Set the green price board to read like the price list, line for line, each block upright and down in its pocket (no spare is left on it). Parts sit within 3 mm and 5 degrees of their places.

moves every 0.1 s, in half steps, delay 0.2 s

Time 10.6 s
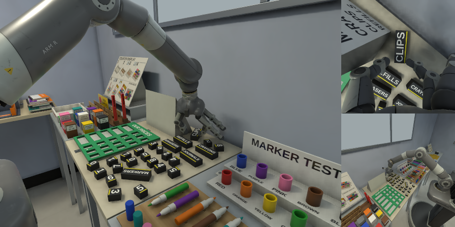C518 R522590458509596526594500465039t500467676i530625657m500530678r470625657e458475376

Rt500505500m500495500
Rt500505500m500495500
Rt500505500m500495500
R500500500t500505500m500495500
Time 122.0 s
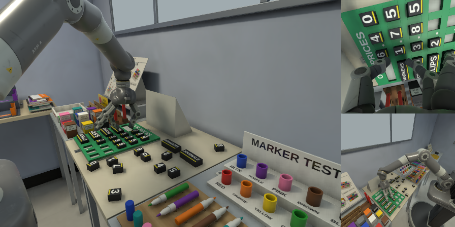C518 R448583466492600499404492473039t500468676i530622659m500530679r470619661e436467382

R583500416498554501500i500505496
R583498416498552501500i500505496
R585500415497552499500
R584500414497552499500
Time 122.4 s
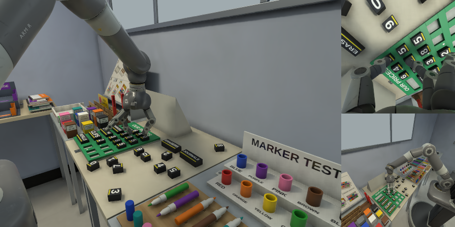C518 R467583448492600502401492514039t500468676i530624658m500530679r470625657e439459371

R582500415498552501500
R581500417500550500500
R570500432500542500500
R554500447497534499500e505494488
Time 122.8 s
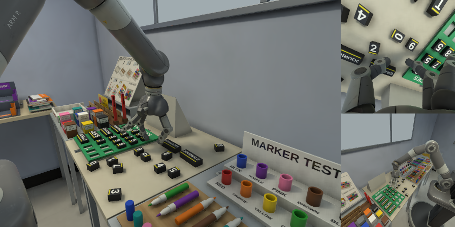C518 R485583429493600505415492552039t500468676i530623658m500530678r470625657e443455362

R532510465497522499500e503500501
R518518482500510500500
R509514491500504500500
hold
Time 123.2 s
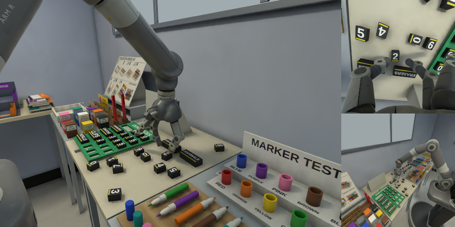C518 R494585420494600506426492567039t500468676i530623658m500530678r470625657e445455360

hold
hold
hold
R501514502t500505500m500494499
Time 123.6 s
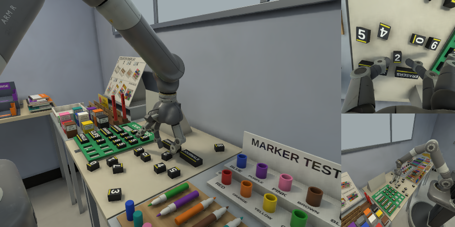C518 R494586420494600506426492567039t500468676i530623658m500530678r470625657e445455360

R499528503
R500528500t500505500m500494500
R499518498t500505500m500495500
Rt500505500m500496500
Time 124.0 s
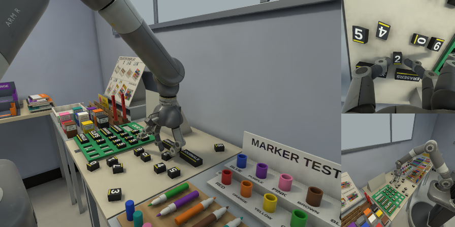C518 R494590420494600505426492567030t500472676i530623658m500525678r470625657e447457362

R500502500t500505500m500495500
Rt500505500m500495500
R500498500t500501499i500501499m500496498
R500486500t500504498i500497502m500492496r500496503
R498472501500502500500i500493506m500491496r500492507
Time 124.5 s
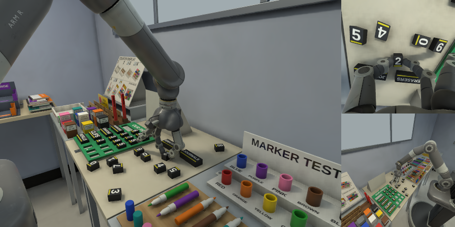C518 R494591420494600506426492567022t500476676i530623658m500522679r470625657e447457362

R491458500500512500500t500506498i500491507
R480456501500524500500i500493505m500492498r500492506
R467468506500540500500i500494504r500492506
R455484508498558501500i500493504r500492506
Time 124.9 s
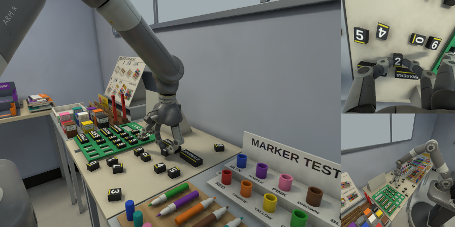C518 R492584420495600506431492572022t500475676i530614666m500520677r470618663e442453359

R446496508498570501500i500493505r500492505
R439498509500576500500i500492505r500494504
R437500508500578500500
R438500507500576500500i500500499r500496502
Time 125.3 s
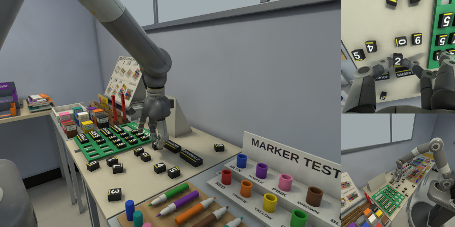C518 R482581422497600508471492595022t500476676i530607671m500521678r470607670e432449359

R439500509500576500500i500500499r500497501e442492505
R439498509500576500500i500498501r500497501
R439500509498576501500i500494503r500496502
R441500508498576501500i500494503r500494503
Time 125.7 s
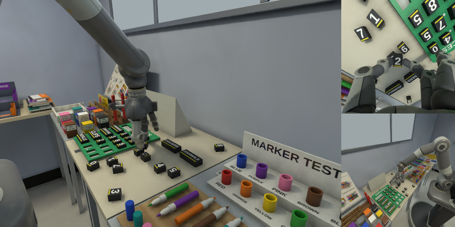C518 R468581424502600508529492595022t500476676i530603673m500521678r470603673e420447359

R439502509500576500500
R438500510500578500500
R438500510500580500500i500497501r500497501
R436500511500582500500
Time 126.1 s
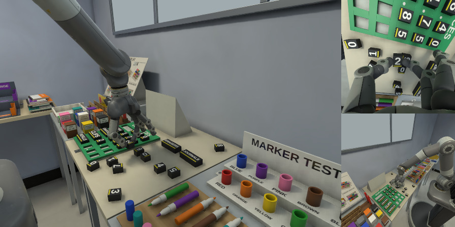C518 R455581426506600505577492563022t500476676i530597675m500521678r470598675e409447360

R436500511500582500500
R434500512500584500500e436514511
R434500512500586500500
R431500511500588500500
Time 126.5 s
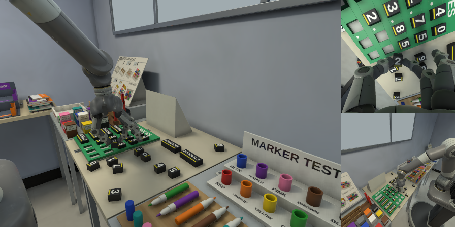C518 R440581428508600500600492504022t500476676i530594676m500521678r470595676e396449362

R433500510500588500500
R440506511500578500500
R451518510500562500500
R467524506501544502500
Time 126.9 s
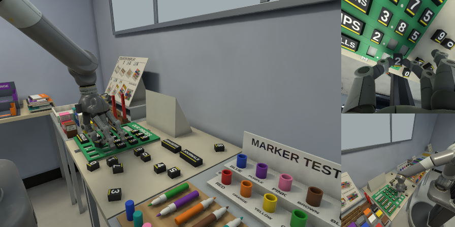C518 R425581431507600496581492441022t500476676i530594676m500521678r470595676e383454364

R481524503501526502500
R493518499500512500500
hold
hold
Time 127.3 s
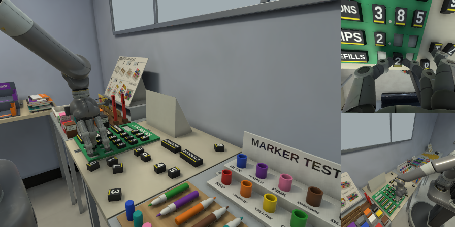C518 R419586432505600494560492420022t500476676i530594676m500521678r470595676e377457367

hold
hold
R500502500
R502504499501500502500
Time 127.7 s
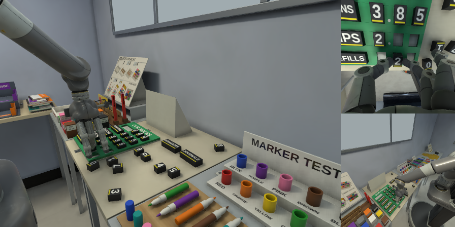C518 R419587432505600494559492420022t500476676i530594676m500521678r470595676e378457367

R502506499
R500506500
R498508501
R500508500
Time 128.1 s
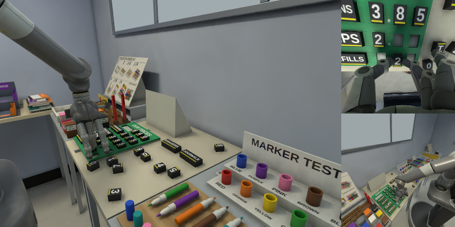C518 R419588432504600494559493420022t500476676i530594676m500521678r470595676e378458368

hold
hold
hold
R500500500t500503499m500496499
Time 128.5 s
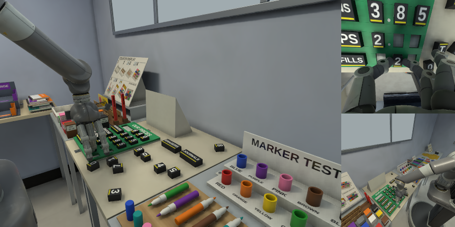C518 R419589432504600494559493420022t500476676i530594676m500521678r470595676e378458368

R500502500t500499500m500499500
Rt500498500m500501500
Rt500497500m500503500
R500496500t500496500m500504500
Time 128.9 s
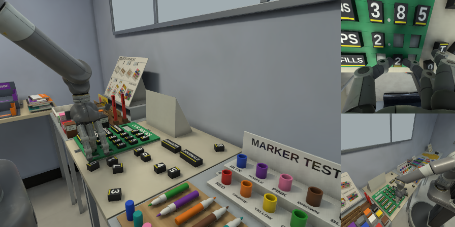C518 R419589432504600494559493420023t500475676i530594676m500521678r470595676e378458369

R502488499500502500500t500491500i500509496m500509500r500508496
R508474498500504500500t500491500i500517491m500510500r500519490
R518466495500508500500i500520488r500520488
R545476492500522500500i500516489r500516489
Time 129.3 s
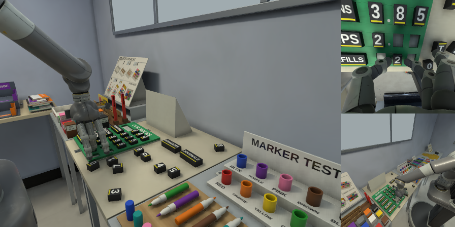C518 R420586431504600494558493419038t500468676i530602673m500529678r470603672e378457367

R573492489500536500500i500514489m500502500r500511492
R596500486500546500500i500510492r500509492
R611500483500550500500i500507495r500506495
R614500481500552500500i500504497
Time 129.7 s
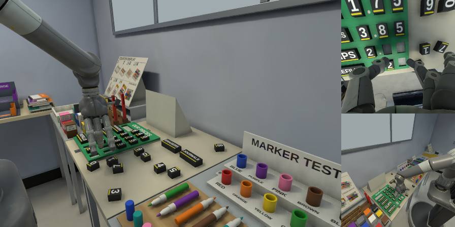C518 R434583429503600493536493407046t500464676i530621660m500534678r470621660e383457370

R616500480499554498500r500502498
R614500481499554498500
R614500481500554500500i500502498
R614500481500554500500
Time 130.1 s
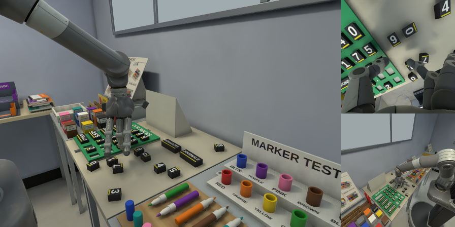C518 R460583425500600492496492400046t500464676i530622659m500534678r470624657e392463380

R614500481500552500500
R611500480500552500500
R613500479502554499500
R614500481502554499500
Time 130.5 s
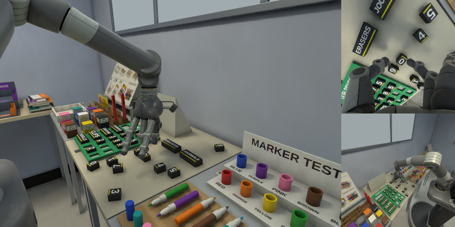C518 R485583421496600493455491411046t500464676i530623659m500534678r470624657e407471390

R610500481500550500500
R593500483499542498500
R572502487501534497500
R545508492502522499500
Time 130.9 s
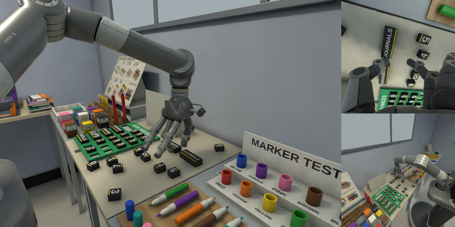C518 R509583417493600494425491434046t500464676i530623659m500534678r470624657e424481396

R527516495502512499500
R511514499
hold
hold
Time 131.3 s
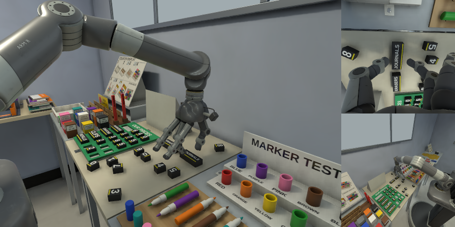C518 R516586416493600496418492444046t500464676i530623659m500534678r470624657e430485397

hold
R500514500t500504500i500502498m500496500
R500526500m500495500
R500526500t500505500m500495500
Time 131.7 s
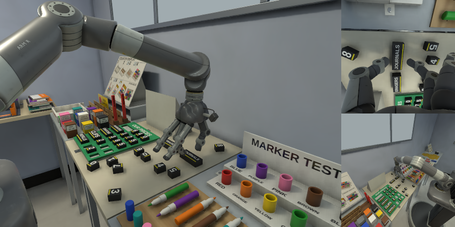C518 R516587416493600496418492443045t500464676i530623659m500533678r470624657e430485397

R500518500t500504500m500495500
Rt500504500m500495500
R501502497t500504500m500495500
Rt500504500m500495500
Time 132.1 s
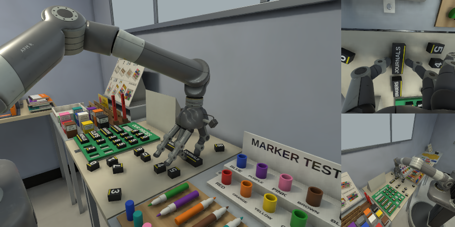C518 R516591416493600496418492443034t500470676i530622660m500527678r470624657e430487398

R500498500t500501500m500498500
R500486500t500503499i500501499m500494498r500498502
R498470501t500506498i500497503m500490496r500495505
R489458510i500493506r500492506
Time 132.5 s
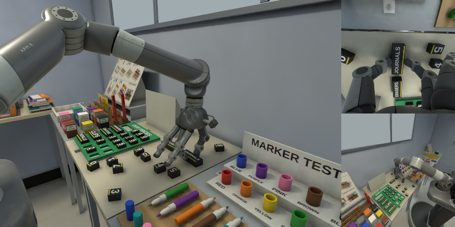C518 R516590416493600496418492443031t500471676i530621660m500525678r470624657e430487398

R478456523t500507498i500491507m500490497r500492506
R459468542i500492506r500492506
R445486558i500494505r500492505
R430496573501500502500i500495503r500492505e448510513
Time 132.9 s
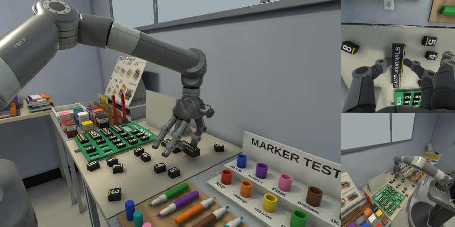C518 R511582421494600496418492443029t500471676i530613667m500524678r470615664e425483397

R421498582i500497502r500492505
R415500587501498502500r500492505
R415500587r500492504
R415500585i500503498r500492504
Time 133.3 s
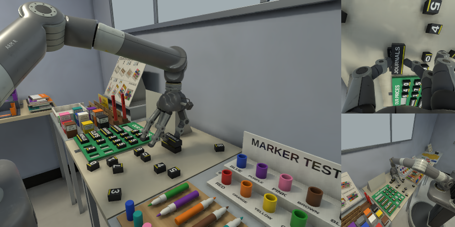C518 R494581438493600496418492443029t500471676i530605672m500524678r470605670e413485399

R417500584503500501500r500493504
R418500585
R416500586504498503500r500496502
R416500586
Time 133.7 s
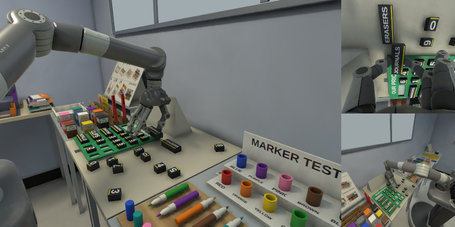C518 R475581458493600497418492443029t500471676i530605672m500524678r470597675e403489402

R417500584
R417500584
R419502583503498501500
R430508570
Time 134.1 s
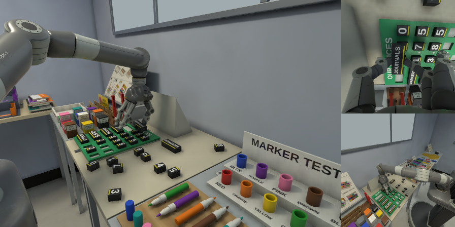C518 R456581477492600498419492442029t500471676i530605672m500524678r470594676e398496404

R447516555
R468522535504500503500
R483522520
R495512507
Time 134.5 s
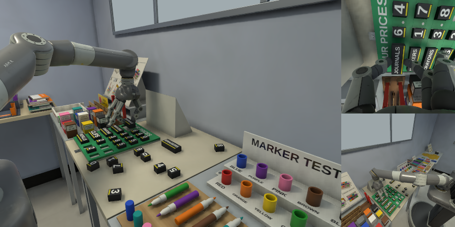C518 R444585489491600498419492441029t500471676i530605672m500524678r470594676e398503407

hold
hold
hold
R500500500
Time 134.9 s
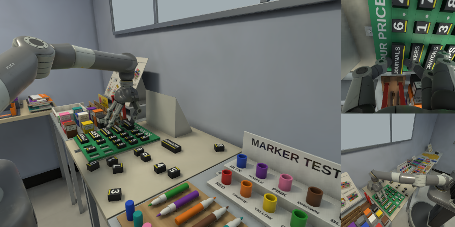C518 R443586490491600499420492441029t500471676i530605672m500524678r470594676e398504407

hold
R500502500
R500504500
R500506500
R499506498
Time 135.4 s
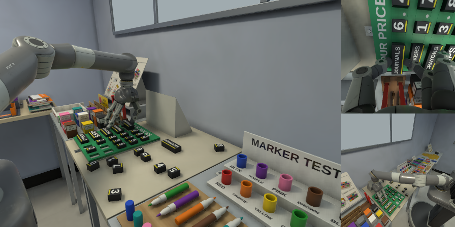C518 R443587490491600499420492441029t500471676i530605672m500524678r470594676e398504407

R501506497
R500504500500498500500
R500506500496498497500
R498506501493500495500
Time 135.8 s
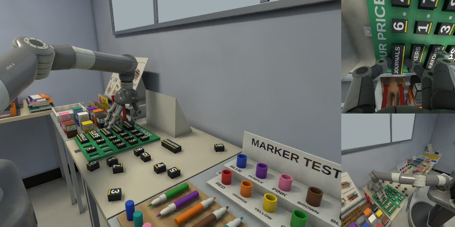C518 R443588490491600499420492441029t500471676i530606672m500524678r470594676e398505407

hold
hold
hold
hold
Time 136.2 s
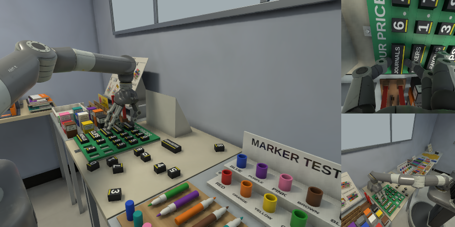C518 R442589490493600496420492441029t500472676i530606672m500524678r470594676e399507408

Rt500505498i500502499m500493498
R500502500t500502500i500501500m500498500
Rt500499500m500501500
R500500500t500497500m500502500
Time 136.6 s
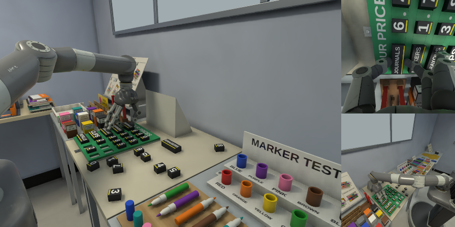C518 R442589490493600496420492441030t500472675i530607671m500525678r470594676e399507408

R503496501t500496500m500502499
R503488501
R505474493500498500500t500499500i500506496m500503500r500509496
R510466481500492500500i500512491r500519490
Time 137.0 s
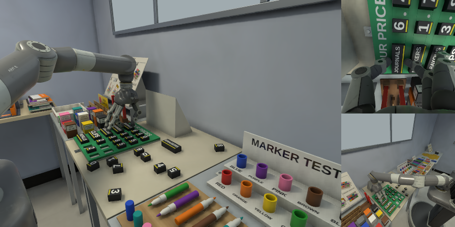C518 R443588491493600496420492441035t500468676i530605672m500527677r470594676e399506408

R523476458500482500500i500509494r500520489
R539490437500472500500i500512491r500517488
R550498418500462500500m500501500r500512490e484452479
R556500403497456499500i500509492r500509493
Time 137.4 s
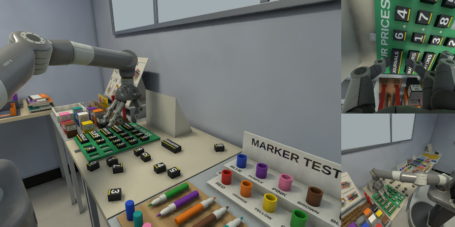C518 R448583482494600496428492431038t500468676i530615665m500529678r470615665e397498405

R558500400497456499500i500506495r500506495
R560498399498456501500
R562498398499454498500r500501499
R560498399499454498500
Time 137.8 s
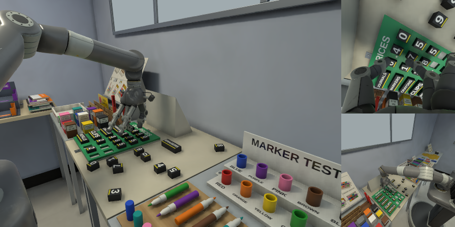C518 R459583463495600494452492413038t500468676i530624658m500530678r470623658e396489400

R557498398497456499500
R560500399497456499500
R560500399499456498500
R560498399499456498500
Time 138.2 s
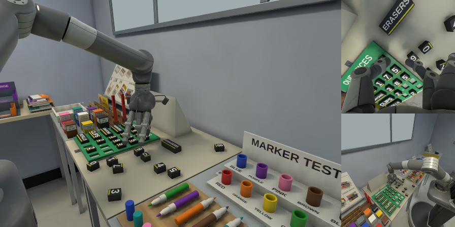C518 R474583438498600493489493401038t500468676i530625657m500530678r470624657e402473391

R560498399497456499500
R560500399497456499500
R560500399499454498500
R557498402499456498500
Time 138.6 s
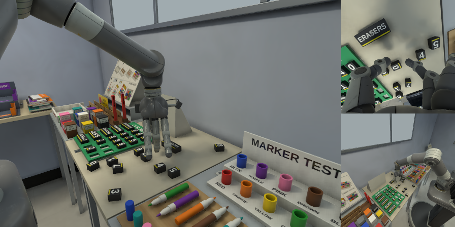C518 R487583415501600493524492403038t500468676i530625657m500530678r470624657e411463382

R547498417500464500500
R537502436500472500500
R525510458497482499500
R515516477497490499500
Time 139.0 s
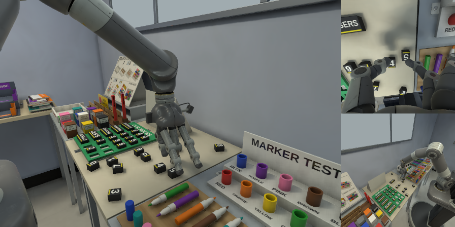C518 R498583396504600494551493414038t500468676i530625657m500530678r470624657e421456373

R507514492
hold
hold
R498498501
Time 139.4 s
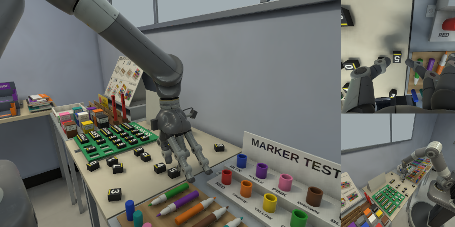C518 R500586393504600493555492417038t500468676i530625657m500530678r470624657e423457373

R500502500t500504500m500496500
R500514500
R498526501t500504500m500496500
R498526501t500504500m500496500
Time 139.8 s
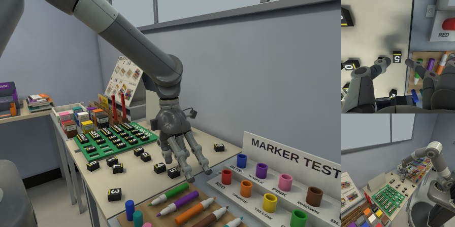C518 R500587393504600493555492417033t500470676i530625657m500527678r470624657e423457374

R500518500t500504500m500496500
Rt500504500m500496500
R500502500t500504500m500496500
Rt500504500m500496500
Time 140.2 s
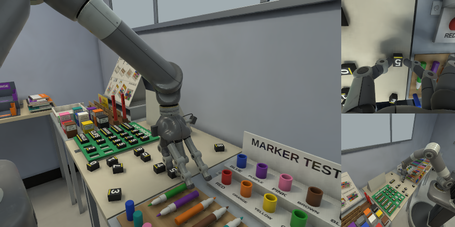C518 R500591393504600493555492417025t500475675i530625657m500523678r470624657e424459376

R500498500t500501500m500498499
R500486500t500503499i500497503m500493498r500495504
R497470499t500504498i500492507m500492497r500493506
R486458498500490500500t500506498m500491497r500492506
R474456498500476500500i500491507r500492506
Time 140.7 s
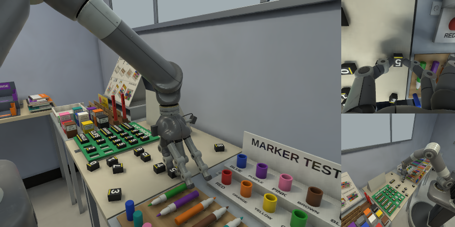C518 R500589394504600493555492417022t500476676i530623658m500522678r470622659e423458374

R451468501500456500500i500491507r500492506
R431486502500438500500i500492506r500492505
R418496507500422500500i500494504r500492505
R411498510498410501500r500492505
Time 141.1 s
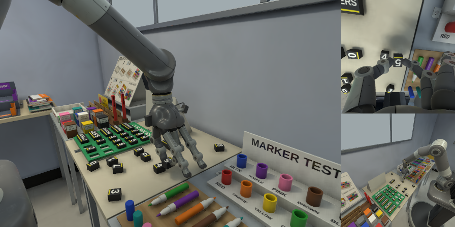C518 R492581394506600495574492433021t500476675i530613667m500521678r470613666e417449363

R410500518498408501500r500492505
R411500524499408503500i500497502r500492505
R416500530499408503500i500496502r500491504
R421500534501408502500e491488473
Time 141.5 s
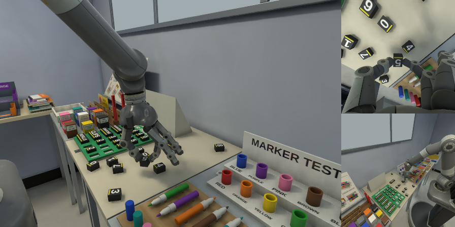C518 R472581397508600500600492496021t500476675i530608670m500521678r470603672e414442349

R425500539501408502500e490494485
R429500546501406502500i500496502r500498501e495498496
R433500553500406500500
R438498559500408500500i500496502
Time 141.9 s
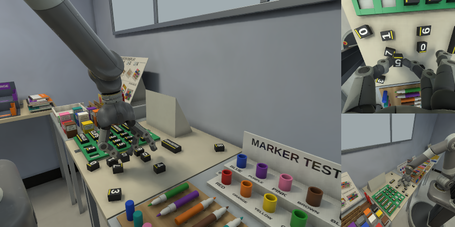C518 R455581405506600505577492563021t500476675i530603673m500521678r470595676e412441345

R442500566499408503500
R447500571499408503500i500497501
R452500577501406502500
R455502578501410502500i500497501
